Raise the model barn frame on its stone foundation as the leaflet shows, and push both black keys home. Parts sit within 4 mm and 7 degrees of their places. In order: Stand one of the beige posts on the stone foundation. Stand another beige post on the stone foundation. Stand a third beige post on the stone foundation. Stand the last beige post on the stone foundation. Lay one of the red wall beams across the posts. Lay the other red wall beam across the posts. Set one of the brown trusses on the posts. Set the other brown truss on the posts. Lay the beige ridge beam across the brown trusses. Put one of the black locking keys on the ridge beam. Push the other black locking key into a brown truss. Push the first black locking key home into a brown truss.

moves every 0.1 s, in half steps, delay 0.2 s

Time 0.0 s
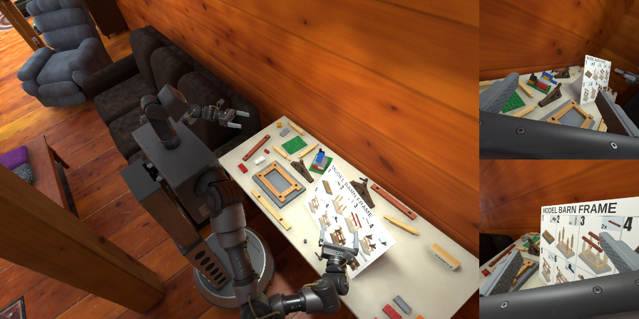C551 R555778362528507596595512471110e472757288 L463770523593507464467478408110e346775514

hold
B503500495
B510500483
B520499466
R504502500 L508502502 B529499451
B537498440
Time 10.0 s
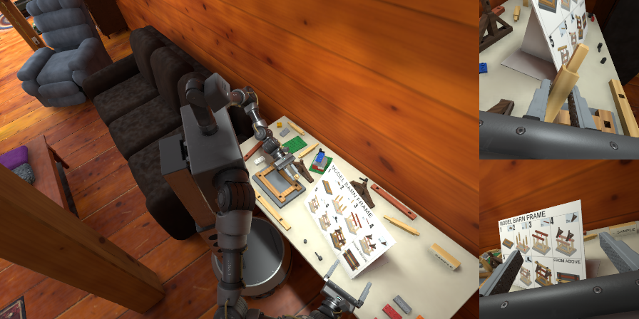C551 R558778320564507576575512436110e452757285 L523814448552541425418500443027e467757553

hold
hold
L490512501502500506500
L494496502500500504500
L496482500498500502500e506490506
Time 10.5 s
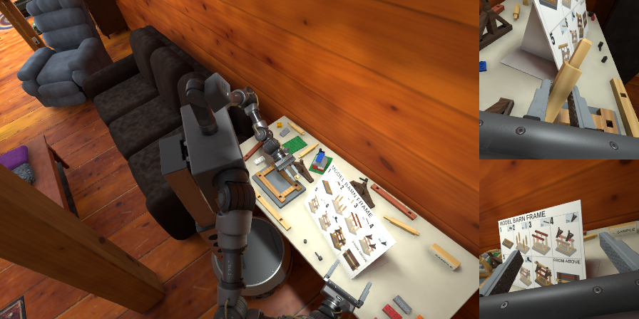C551 R558778320564507576575512436110e452757285 L523815448552541425418500443026e467757553

L494472498494500498500
L492472495484500493500
L496474496477500486500
L498480498471500480500
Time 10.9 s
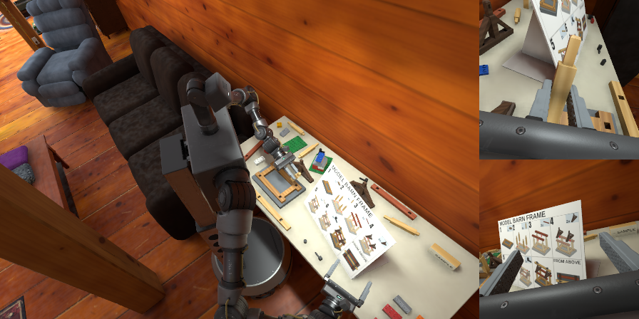C551 R558778321564507576575512436110e452757285 L522810448552539424418500443021e466756555

L500486500468500478500
L498496500468500478500
L498502498469500480500
L498506498475500482500
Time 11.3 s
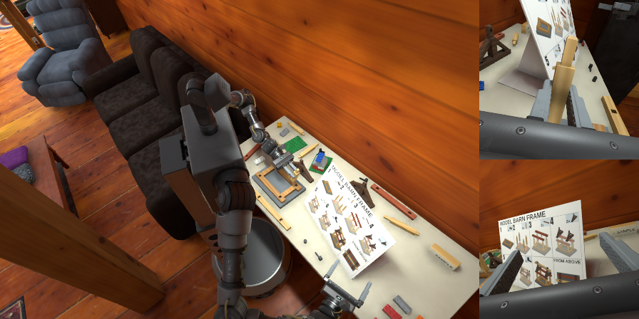C551 R558778321564507576575512436110e452757285 L522806448556515418417499444021e460762552

L498508500483500487500
L498508502
L498504500
hold
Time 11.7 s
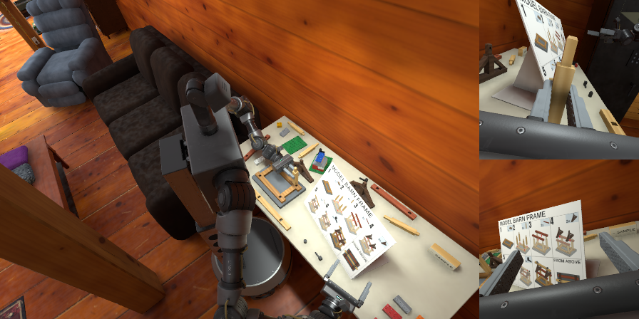C551 R558778320564507576575512436110e452757285 L522808448556496417417500444021e458768547

hold
L502500500500498498500
hold
L502502502500500498500
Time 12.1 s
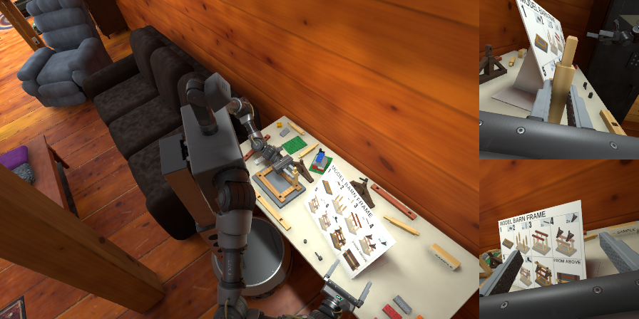C551 R558778321564507576575512436110e452757285 L522808448556496417417500444021e458768547

L500506502
L500510500
L500514500
L500518500
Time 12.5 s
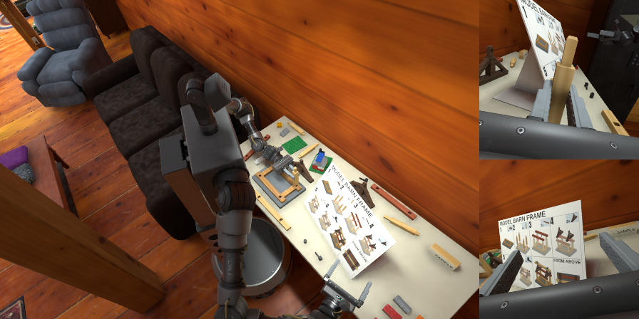C551 R558778321564507576575512436110e452757285 L522809448557495418418501443021e457769546

L498524500
L498520500
L500512502
hold
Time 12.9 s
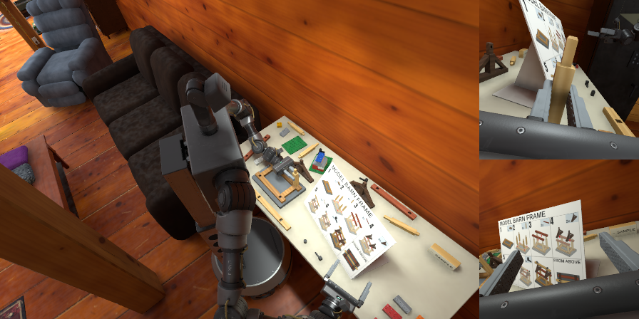C551 R558778320564507576575512436110e452757285 L522812448557495418418501443021e457771544

hold
L500506500
hold
hold
L500506500502500502528
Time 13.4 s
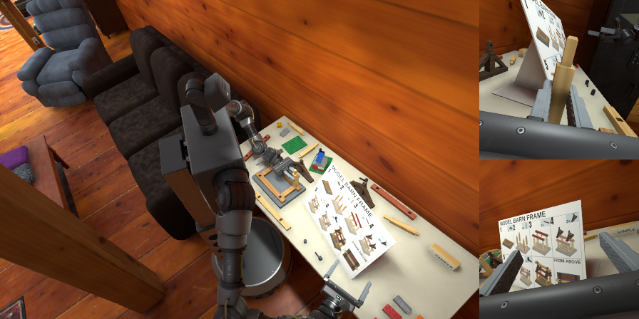C551 R558778321564507576575512436110e452757285 L522813448557494418418501443021e457771544

hold
hold
hold
hold
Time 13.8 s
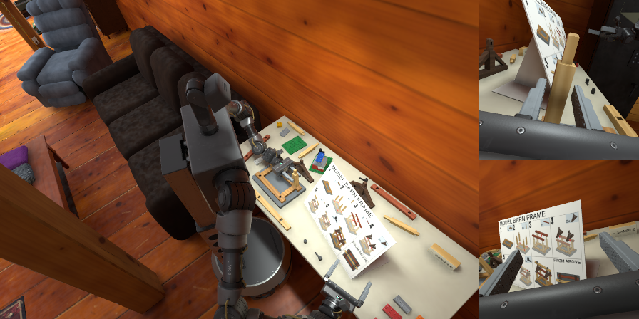C551 R558778320564507576575512436110e452757285 L522813448557495418418500443049e457771544

hold
L493492508
L486478521
L481460541501498510500
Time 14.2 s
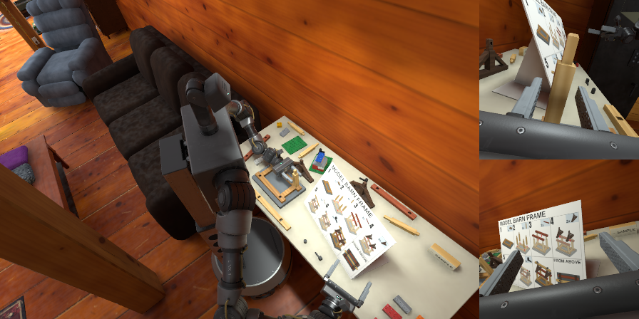C551 R558778320564507576575512436110e452757285 L522813448557495418418500443049e457771544

L480446559504498530500e482424579
L493446574508494553500e487400591
L518460578511490567500e500392582
L535476573515484575500
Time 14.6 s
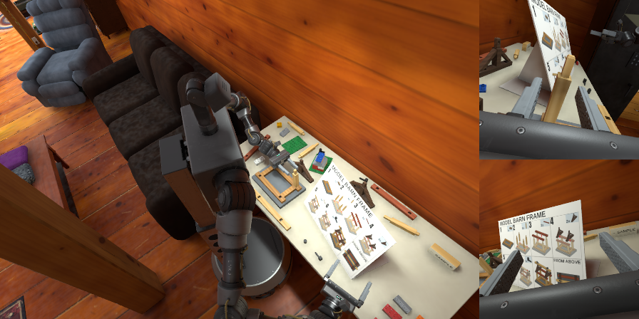C551 R558778321564507576575512436110e452757285 L519803459558509419420486441049e454757558

L541486569518480578500
L535498565521476576500
L535504565523470574500
L532512562525466570500
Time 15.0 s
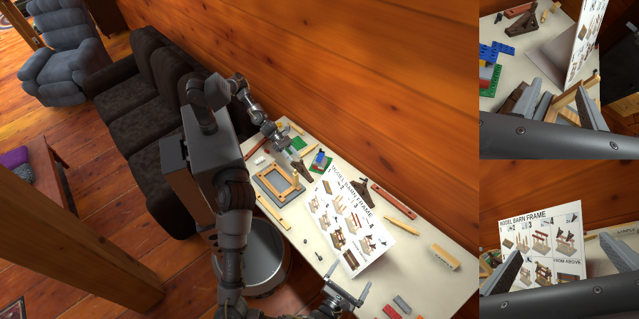C551 R558778321564507576575512436110e452757285 L526800473553548430445457428049e458738569

L530520562527464568500e593432489
L529530564529460564500e606436474
L529538566533454563500e614450456
L527546566534450561500e613464442
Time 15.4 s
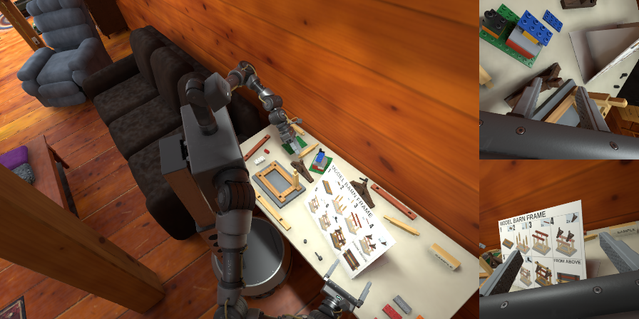C551 R558778321564507576575512435110e452757285 L532804486537580454488455412049e474724568

L527552568534446557500
L529562570535446549500
L531570570535446543500
L526570558528456532500
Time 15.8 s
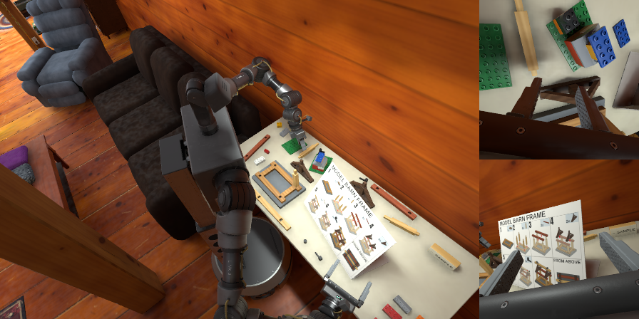C551 R558778320564507576575512435110e452757285 L538814501514598485535481408049e495719556

L514564531517472519500
L503548510507488509500
L498526502
hold
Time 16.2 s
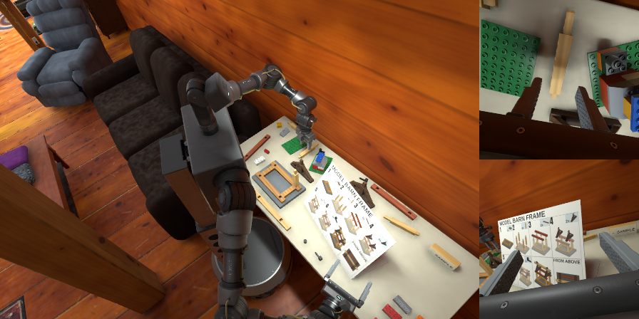C551 R559778320564507576575513436110e452757285 L541826509500600500556500417049e504725545

L498502498500500500500
hold
L500504498
L500522498500498500500
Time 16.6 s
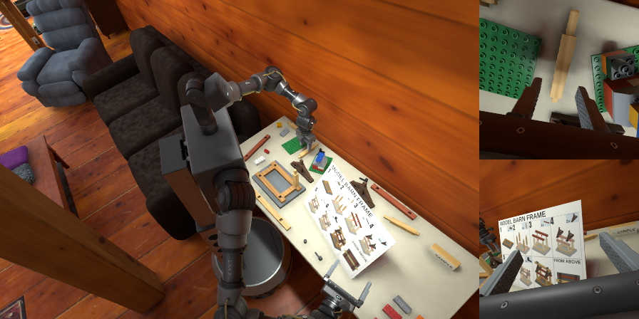C551 R558778321564507576575512436110e452757285 L541827509499600500556500417049e504725544

L500542500500496500500
L500552500
L502550500
L502542500
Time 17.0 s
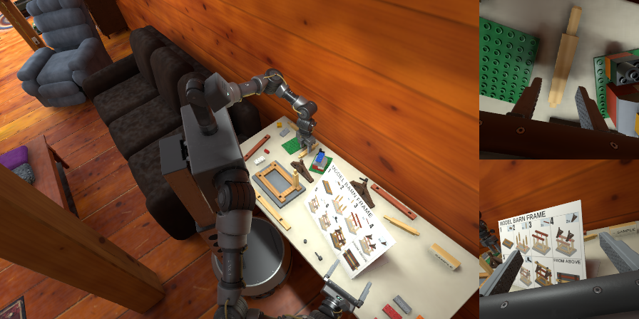C551 R558778320564507576575512436110e452757285 L541834509499600500558501418049e504730542

L500532500
L500516502
L498506500
hold
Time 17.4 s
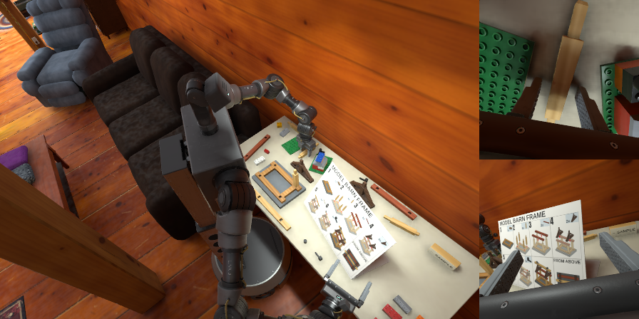C551 R558778320564507576575512436110e452757285 L542841509499600500558501418049e504734539

L500500500500500498460
L500498500500500498460
L500498500500500500460
L500500500500500500460
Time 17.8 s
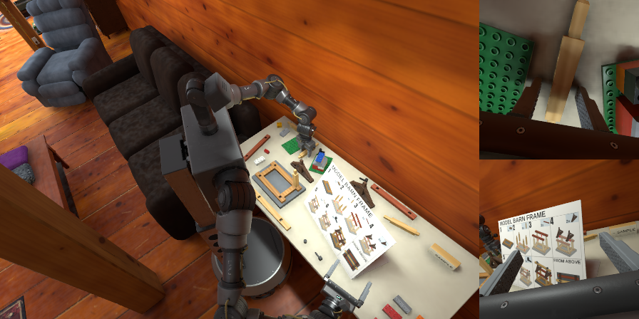C551 R558778320564507576575512436110e452757285 L542841509500600500558500418046e504734540

L500500500500500500469
hold
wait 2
L500478500
L496454498498502500500
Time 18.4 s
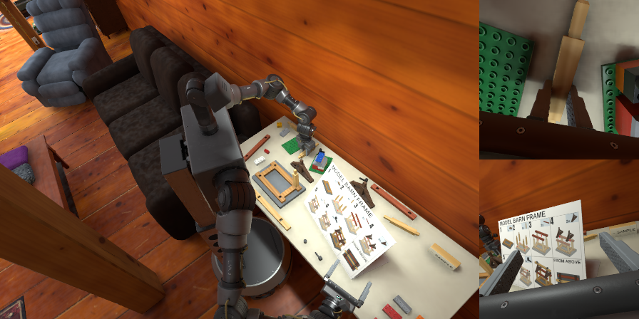C551 R558778321564507576575512436110e452757285 L542841509500600500558500418021e504734540

L477432486491514491500
L452426470481530483500e448454578
L423438456472546470500
L408454445467556461500
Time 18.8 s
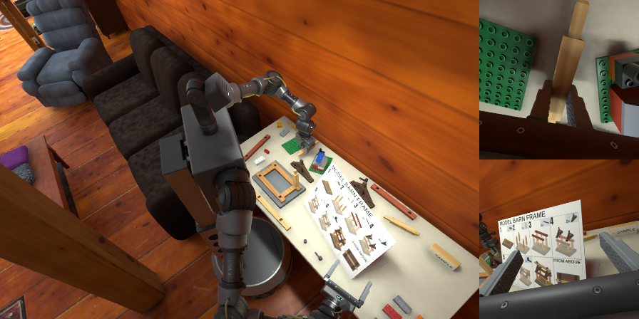C551 R559779320564507576575513436110e452757285 L539831507504600496552495415021e499727549

L404466441465558453500
L414466444464556447500
L424470448466552441500
L429470451467548437500
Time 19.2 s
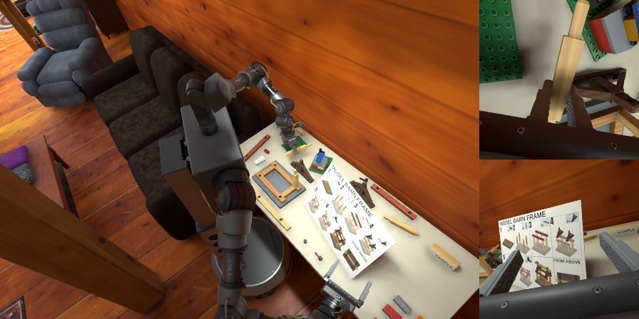C551 R558778321564507576575512436110e452757285 L521822496525592470512466407021e473728567

L429472453469544432500
L429474457471538428500e393530508
L425476458475534426500
L421476458478530422500
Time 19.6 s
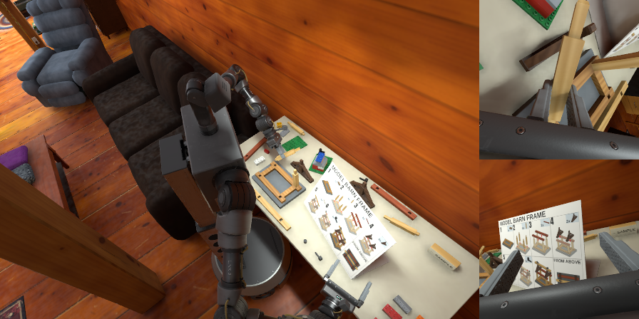C551 R558778321564507576575512436110e452757285 L506815486545567440464452420021e447734573

L413476454480526420500
L403480451482522418500
L397488450488516423500
L399502452491510433500
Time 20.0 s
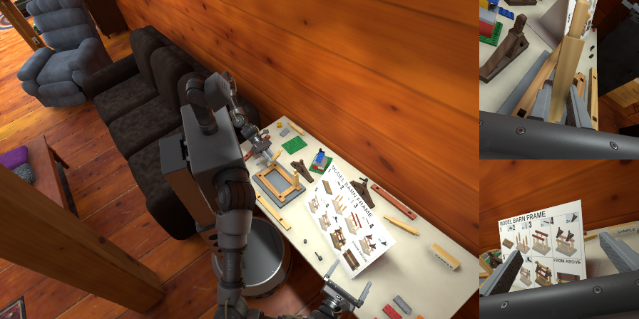C551 R558778321564507576575512436110e452757285 L490810477556529422428471437021e435744569

L434524467493506457500
L471540484497504480500e501552464
L496532496
L500514500500500498500
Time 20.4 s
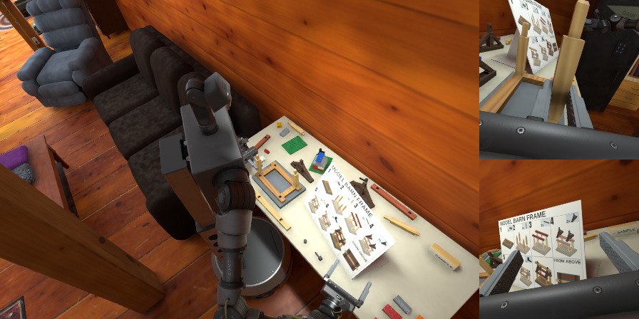C551 R558778320564507576575512436110e452757285 L474812469557501418418499443021e430757561

hold
hold
hold
L504502502
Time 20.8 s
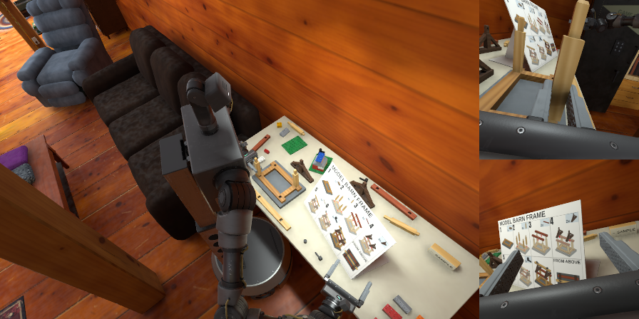C551 R558778321564507576575512436110e452757285 L474815469556500417417500444021e431758560

L504506502
L502506502
L500506500
L500510500
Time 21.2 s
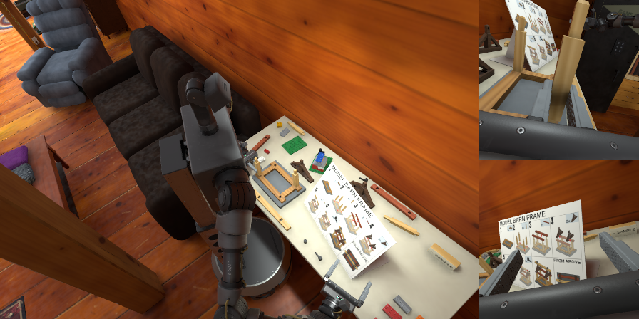C551 R558778321564507576575512436110e452757285 L474816469556500417417500444021e431759560

L500514500
L500518500
L500520500
L500518500
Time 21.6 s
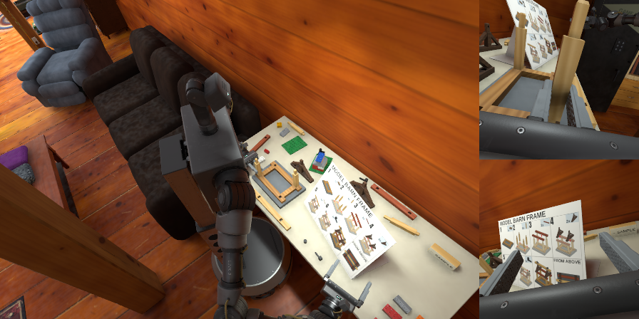C551 R558778321564507576575512436110e452757285 L474818469556500417417500444021e431760558

L500512500
hold
hold
hold
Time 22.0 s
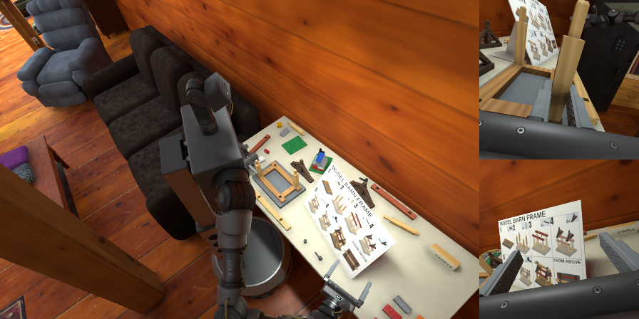C551 R558778321564507576575512436110e452757285 L474821469556500417417500444021e430762557

L500504500500500500528
hold
hold
hold
hold
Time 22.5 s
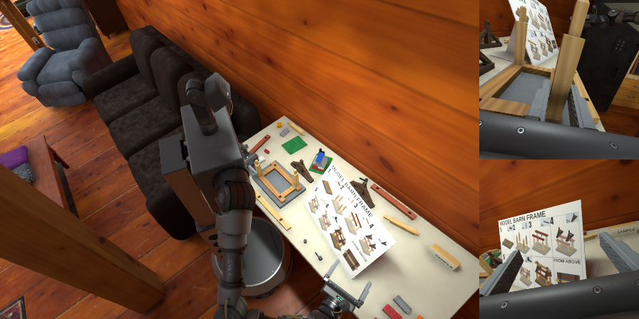C551 R558778321564507576575512436110e452757285 L474821469556500417417500444040e430762556

hold
L495490508
L487476519
L485460543502500502500
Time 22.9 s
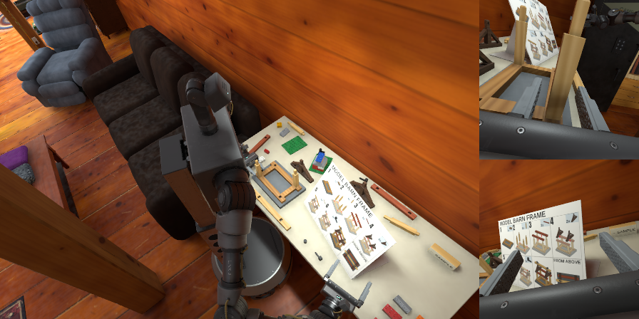C551 R558778320564507576575512436110e452757285 L474821469556500417417500444049e430762557

L491450570506498506500
L515456591511496509500
L549478602513496511500
L574496608517494515500
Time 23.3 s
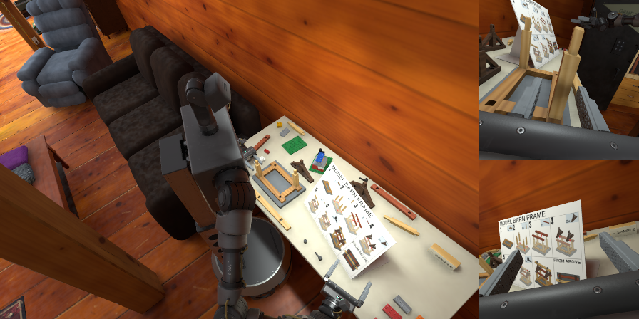C551 R558778321564507576575512436110e452757285 L472813480557504418418499443049e427748567

L584504610519494517500
L584506610521492518500
L584510610521490518500
L584512610523490520500e521454518
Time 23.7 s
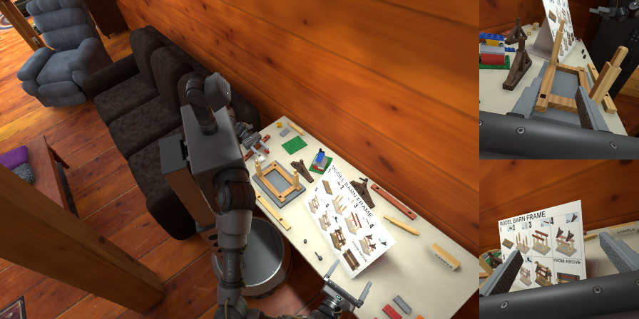C551 R558778321564507576575512436110e452757285 L487812502559520422420498440049e429734573

L582514610523490520500e527460514
L584514612525490520500
L582518610525490520500
L582518610523492518500
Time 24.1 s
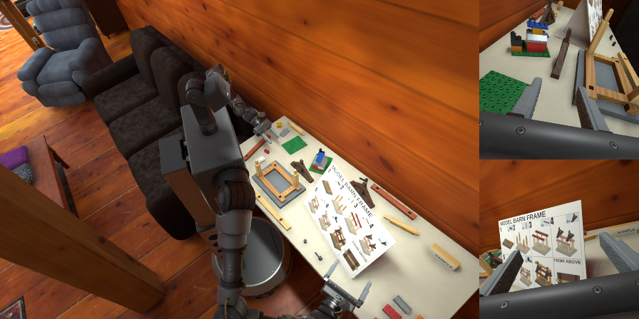C551 R558778321564507576575512436110e452757285 L503814524560539430425497434049e433726576

L582520610521492516500
L580522606519492515500
L581524604517492513500
L565530577513494511500
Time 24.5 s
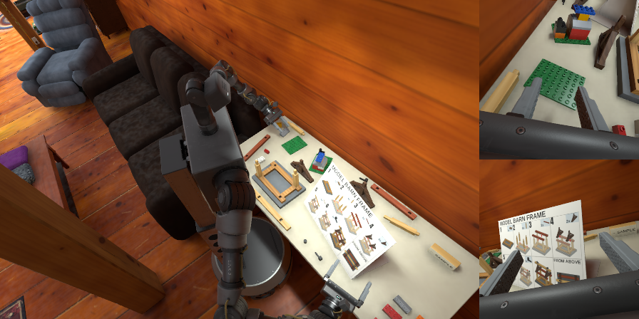C551 R558778321564507576575512436110e452757285 L520818547558556441429499429049e443726576

L541538539
L521536510504498502500
hold
L500504500502500500500
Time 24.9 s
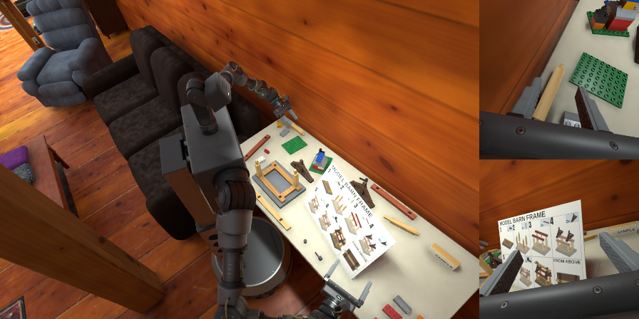C551 R558778321564507576575512436110e452757285 L532825560556564447432499427049e453731573

hold
hold
L507522492
L513542487
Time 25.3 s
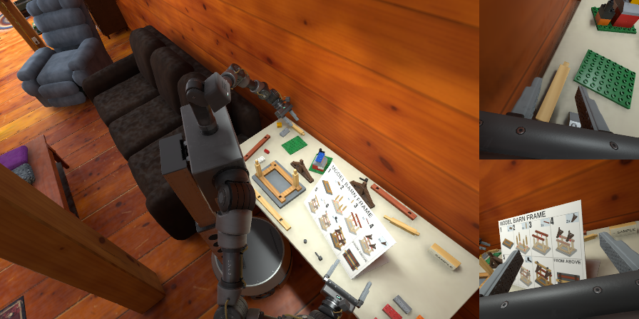C551 R558778321564507576575512436110e452757285 L532826560556564448432500427049e454731573

L517552481
L517546485
L515538487
L509528491
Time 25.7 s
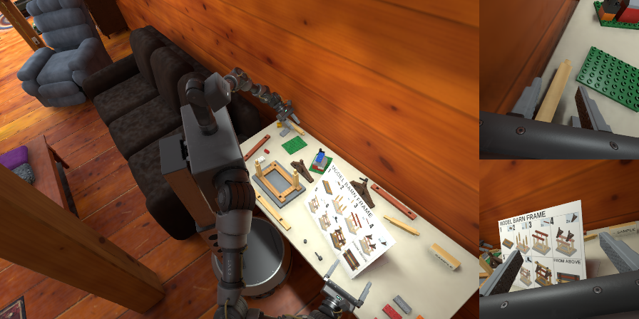C551 R558778321564507576575512435110e452757285 L535834558556564447431500427049e459739568

L504514496
hold
hold
L500500500500500500460
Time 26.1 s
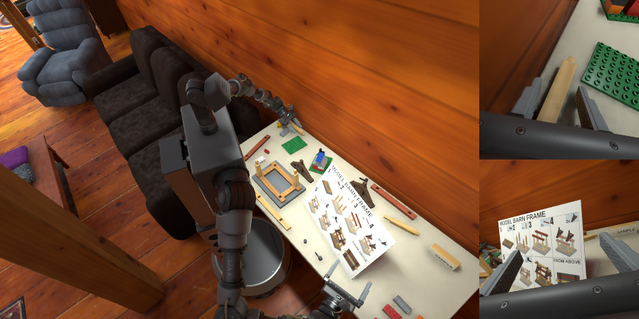C551 R558778321564507576575512436110e452757285 L536839556556564448432500427049e461743565

L500500500500500500460
L500500500500500500460
L500500500500500500464
L500500500
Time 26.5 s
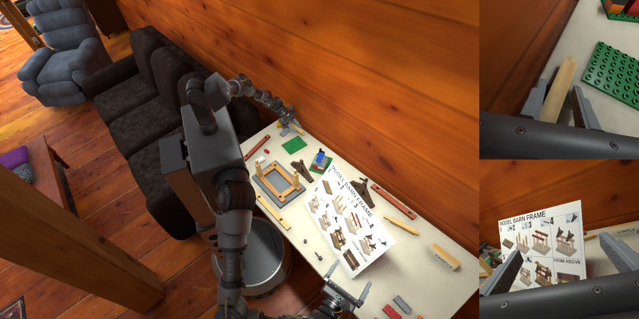C551 R558778321564507576575512436110e452757285 L536839556556564448432500427022e461743565

hold
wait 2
L500480500
L498458498498496502500
L491434485487484513500
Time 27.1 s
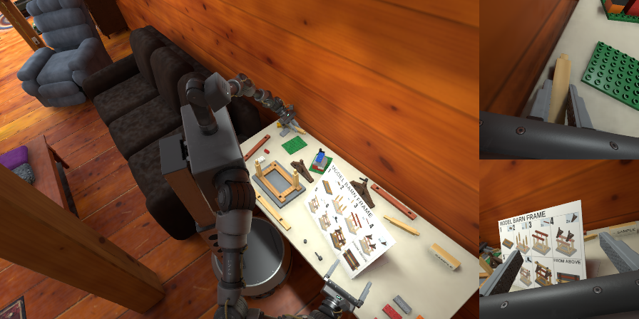C551 R558778321564507576575512436110e452757285 L537838556556564448432500427021e460742566

L480428466476472528500
L470436448465462538500
L463454435461456543500
L459470433459452545500
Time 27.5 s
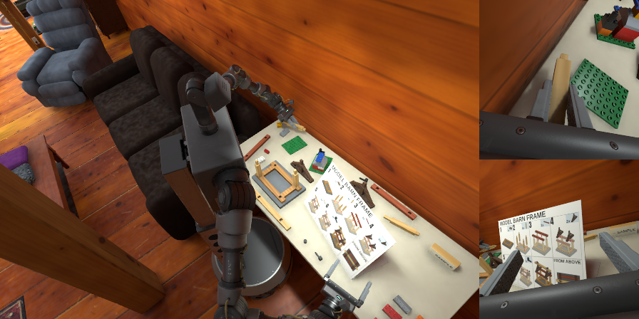C551 R558778321564507576575512436110e452757285 L533824550555566448448479417021e452730573

L461472435461450545500
L463476437461450545500
L464476439460450547500e479486507
L466478441460450547500e481484507
